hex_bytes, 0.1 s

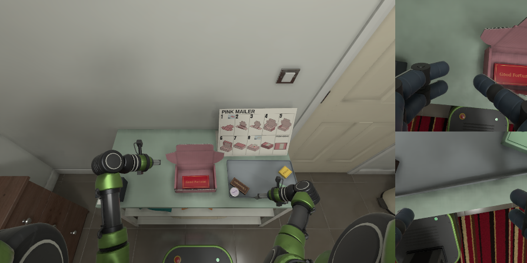R 358 977 266, 0 99 13, 99 1 -10, 102, tips 0 -60 145, 12 59 147, -12 59 147. L -210 747 355, -1 90 44, 100 0 2, 26, tips 0 22 145, 12 -21 146, -12 -21 147. Base. Head 0 54. Camera 1044, 0 82 57, 100 0 0

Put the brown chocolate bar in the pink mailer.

8237D87FD80C7F479834680083B8048007C98018007C9801800800800800800800CC6800800800800800800800800800800800800800800
